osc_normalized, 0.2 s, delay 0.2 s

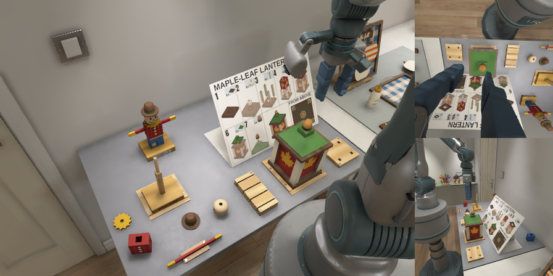R 318 -255 345, 1 -1 -100, 37 93 0, 41. Base. Camera 0 367 852, 54 -41 -73, -61 -79 -1

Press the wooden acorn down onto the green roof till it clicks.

[-0.003, 0.001, 0.002, 0.000, 0.000, 0.000, 0.09, 0.000, 0.000, 0.000]
